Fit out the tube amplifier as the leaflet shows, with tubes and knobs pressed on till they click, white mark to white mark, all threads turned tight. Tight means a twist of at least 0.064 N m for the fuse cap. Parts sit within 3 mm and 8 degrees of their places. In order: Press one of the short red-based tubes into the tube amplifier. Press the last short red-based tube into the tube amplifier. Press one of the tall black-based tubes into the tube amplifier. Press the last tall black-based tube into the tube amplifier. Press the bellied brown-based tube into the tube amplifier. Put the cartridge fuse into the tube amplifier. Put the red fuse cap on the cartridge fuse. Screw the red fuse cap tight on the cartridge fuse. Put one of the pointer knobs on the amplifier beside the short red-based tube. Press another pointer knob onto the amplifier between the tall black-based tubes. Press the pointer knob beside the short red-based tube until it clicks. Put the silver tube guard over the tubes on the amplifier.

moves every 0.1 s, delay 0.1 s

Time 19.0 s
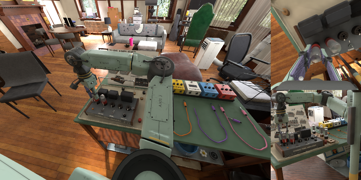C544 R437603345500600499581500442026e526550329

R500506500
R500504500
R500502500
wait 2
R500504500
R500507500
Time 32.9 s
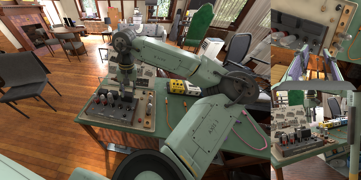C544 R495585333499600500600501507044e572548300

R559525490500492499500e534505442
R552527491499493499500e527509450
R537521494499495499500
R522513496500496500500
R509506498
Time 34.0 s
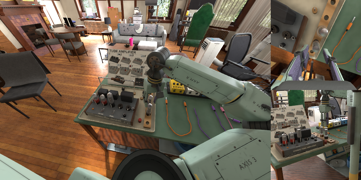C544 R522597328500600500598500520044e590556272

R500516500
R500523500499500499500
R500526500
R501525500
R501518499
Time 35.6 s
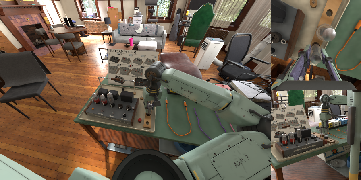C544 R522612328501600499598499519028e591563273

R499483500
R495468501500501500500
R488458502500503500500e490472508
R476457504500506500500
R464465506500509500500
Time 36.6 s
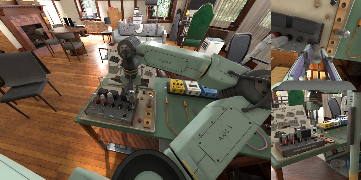C544 R494590333501600499600499496028e575542291

R457506507500511501500e471508537
R469511505500508501500e479510527
R481513503500505501500e488508516
R492509501
hold
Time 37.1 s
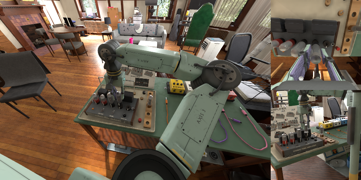C544 R477594335500600499598500481028e562544307

hold
R500500500
hold
R499501500500500499500
R500502501
R500504501
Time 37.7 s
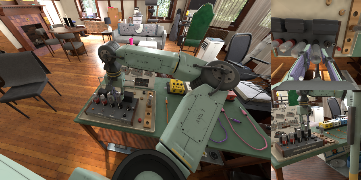C544 R477595335500600499598500481028e562544308

R500505500
R500506500
R500506500
R500506500
R500506500
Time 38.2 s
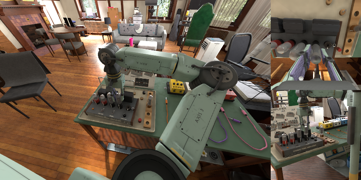C544 R477597336501600499598499481028e562545308

R500504500
hold
hold
R500501500
R500504500
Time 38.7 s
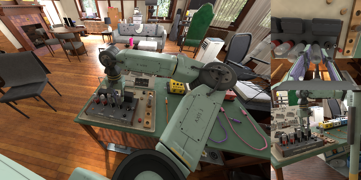C544 R477599336501600499598499481028e562546308

R500507500
R500510500
R500513500500500500500
hold
R500511500
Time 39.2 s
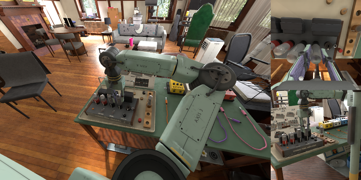C544 R477600336501600500598499481028e562547309

R500505500
R500498500
R500497500
hold
hold
R500499500
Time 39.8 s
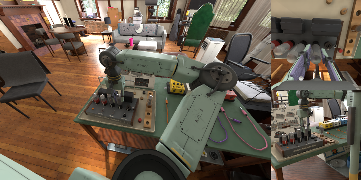C544 R477599335501600499598499481028e562546308

hold
hold
hold
R500500500
hold
hold
hold
R500500500500500500510
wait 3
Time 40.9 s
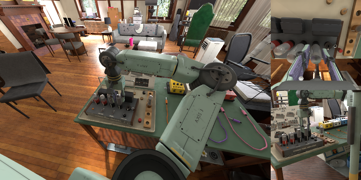C544 R477599336501600500598499481039e562546308

R500498500
R500490500
R500480500
R501467501
R505460501
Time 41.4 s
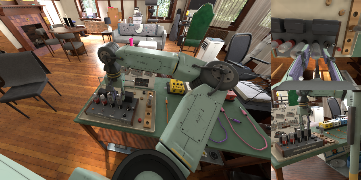C544 R477594336500600499598499481039e562545308

R517464503500501500500
R530475505
R546491507500501500500
R557503509500502500516
R564515511
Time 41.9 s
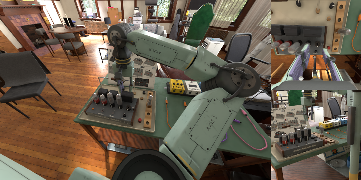C544 R492581338500600500598500480039e568542301

R565523511500502499500e535521464
R560528510e528508460
R551527508501501499500e522506464
R537521506501501499500
R522513503
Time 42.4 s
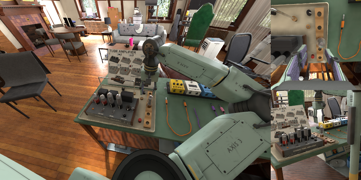C544 R521593343500600500597500477055e584551283

R510506502
hold
R500500500
hold
R500501500
R500505500
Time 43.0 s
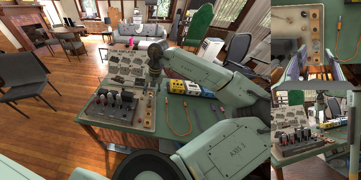C544 R525595343501600501597499477055e586553280

R500511500
R500520500
R500527500500500501500
R500531500
R500530499
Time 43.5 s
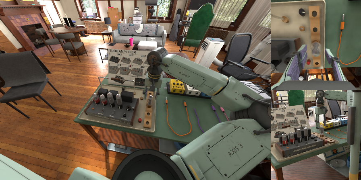C544 R525604344500600500597500477055e587557280

R500522499
R500513499500500500473
R500506500
hold
hold
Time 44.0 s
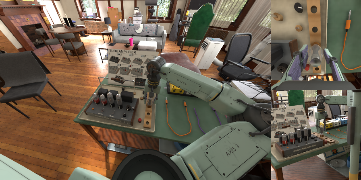C544 R525613343500600500597500477043e589562280

hold
hold
hold
hold
hold
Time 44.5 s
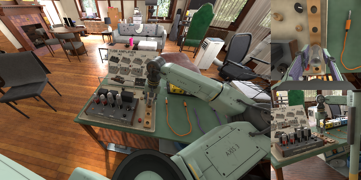C544 R525613343500600500597500477039e589562280

hold
R500492500
R499483499
R495467494500496500500
R489456487499490500500
R477452477500479500500
R465457471500469500500e489473505
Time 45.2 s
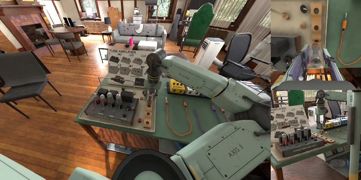C544 R523601341500600500598500483039e587557280

R453472474499460500500e483473516
R444486482499456500500e477484533
R444503494499459500500e474500545
R453514504499468501500e475508543
R468518507499479501500
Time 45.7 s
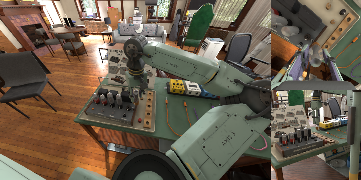C544 R500589331501600500589499546039e578548291

R482516505500488501500
R492510502501495501500
hold
hold
R501500500
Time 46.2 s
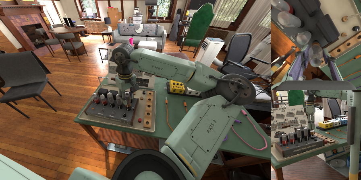C544 R490595333500600500577501564039e573551300

hold
hold
R500501500
R500502500500499500500
R500504499
R501505499
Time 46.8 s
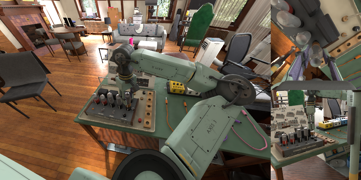C544 R490596333499600500576501565039e573552300

R501506500
R500506500
R499506500
R500506500
R500505500
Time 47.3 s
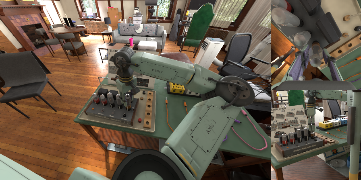C544 R490599332500600500576501565039e574553300

R500503500
hold
R500500500
hold
R500501500
R500504500
R500507500
R500511500
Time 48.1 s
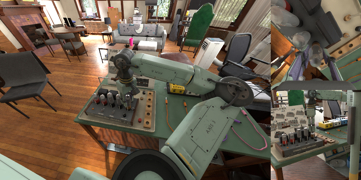C544 R490600333499600500576500565039e574554301

R500513500
R500513500500500499500
R501511501
R501505501
R501498501
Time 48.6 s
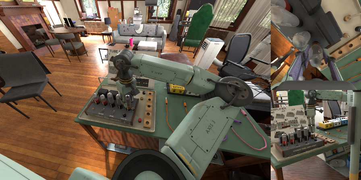C544 R490601333500600501576500565039e574554301

R500497500
hold
hold
R500500500
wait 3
R500500500500500500511
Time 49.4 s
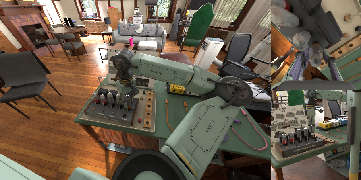C544 R490600332500600500576500565039e574554301

hold
hold
hold
R500499500
R500492500
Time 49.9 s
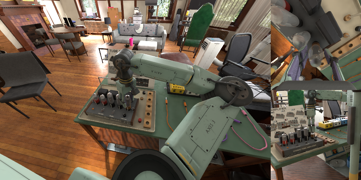C544 R490600332500600500576500565051e574554301

R500483500
R501469501
R501459502
R504458507500501500500
R509465513500502500500
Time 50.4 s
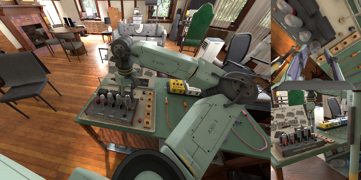C544 R491587333500600500576500565051e572549300

R517482524501503501500
R523499534501504501471e505504496
R528520541501506501500e508514498
R530535544502506501500
R531548544502506501500
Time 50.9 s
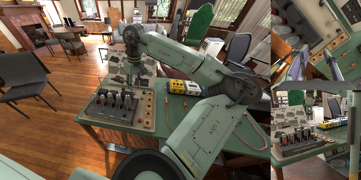C544 R501584348498600501581501559042e573549299

R527554539502505500500
R521555531502504500500
R516553523502503500500
R509538512502502500500
R503526505
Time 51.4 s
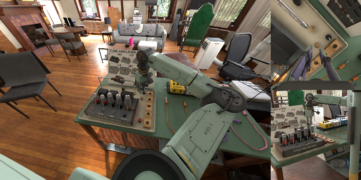C544 R512610364497600503585501553022e577564300

R500512500
hold
hold
R500500500
hold
R500503500
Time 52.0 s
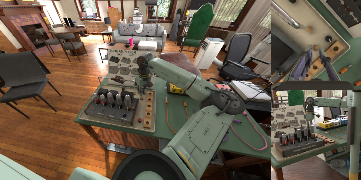C544 R513615365497600505585500552022e578568300

R500507500
R500514500
R499518500
R499516500
R500512500500500500478
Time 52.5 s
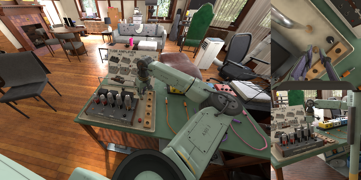C544 R512621365498600504585500552022e578570300

hold
R500502500
hold
hold
hold
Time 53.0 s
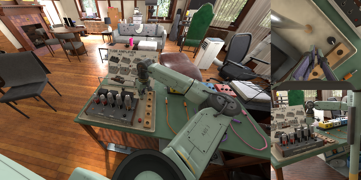C544 R512623365498600504585500552005e578571300

hold
hold
hold
hold
R500493500
R500483499
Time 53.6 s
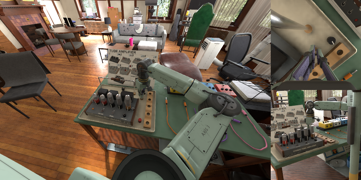C544 R512623365498600504585500552005e578571300

R500468493
R499455484
R495444470
R491439457
R484440448
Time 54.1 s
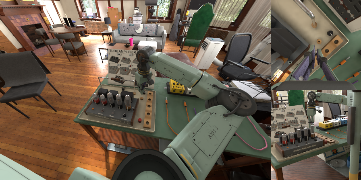C544 R511602356498600505585499552005e579562296

R477445444
R467457445
R461472450e488472500
R458491459e485477507
R460507468e484485512
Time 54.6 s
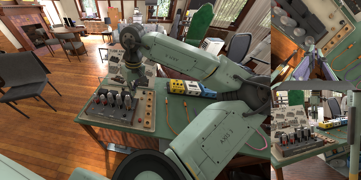C544 R496579330498600506585499552005e577546291

R467525478e489497514
R478539487e495507512
R489546494
R496547498
R499536500
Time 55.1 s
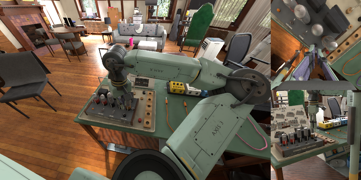C544 R484595321498600504585499552005e572545297

R500523500
R500510500
hold
R500501500
hold
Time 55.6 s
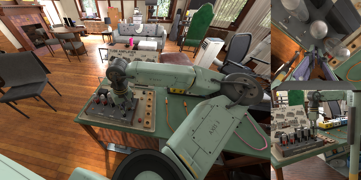C544 R484604321498600504585500552005e574549298

hold
R500501499
R500503499
R500505500
R500505500
R500505500
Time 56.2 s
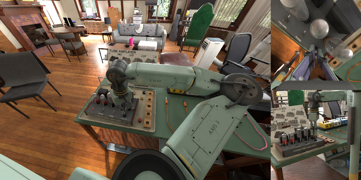C544 R484605321498600504585500552005e574550298

R500506500
R500506500
R500506500
R499506500
R499506500
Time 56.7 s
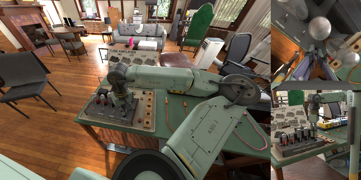C544 R484608321498600504585500552005e574551299

R500506499
hold
R500502500
hold
hold
R500500500
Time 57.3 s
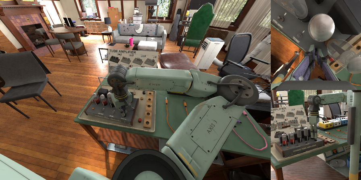C544 R484610321498600504585500552005e574552299

hold
hold
hold
R500500500500500500510
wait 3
R500499500
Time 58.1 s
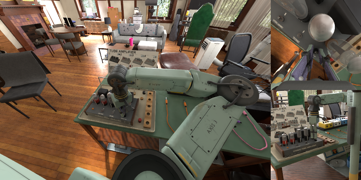C544 R484610321498600505585500552016e574552299

R500493500
R500483500
R500467500
R502456500
R508455499499497500500
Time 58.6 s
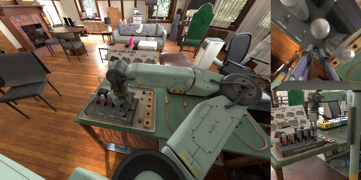C544 R484603321497600505585500552016e574549298

R516465498499493500500
R527487496498489499500
R535512495498485498510
R540535494498484498500e528538476
R539548494498484498500
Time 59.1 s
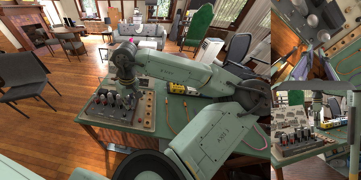C544 R494592320498600503577500564016e579552292

R530552494498487498500
R519546497499491499500
R510535498
R504522499
R501510500500500499500
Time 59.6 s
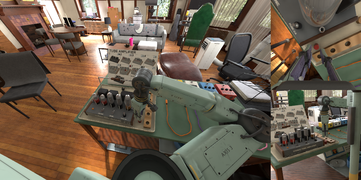C544 R508615317499600500563501578026e589572282

R500503500
hold
hold
R500503500
R500508501
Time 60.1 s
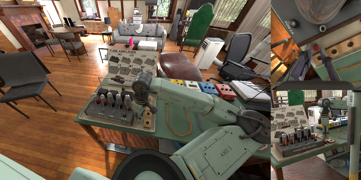C544 R508617317500600500563500578026e589573282

R500515501500499500500
R500519500
R500517500
R500512500501500500482
hold
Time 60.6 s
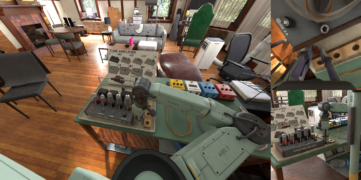C544 R508624317500600500562500578026e589577281

hold
R500500500
hold
hold
hold
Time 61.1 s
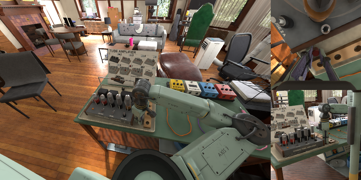C544 R508626317500600500562500578019e590578281

hold
R500493500
R500483500
R499467501
R497455501500501500500
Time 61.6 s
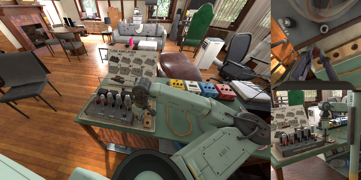C544 R508621317500600501562500578019e590576281

R492449501499503500500
R485449501499505500500
R477460502499507500500e482463520
R471474503500509500500
R468489504500511500500
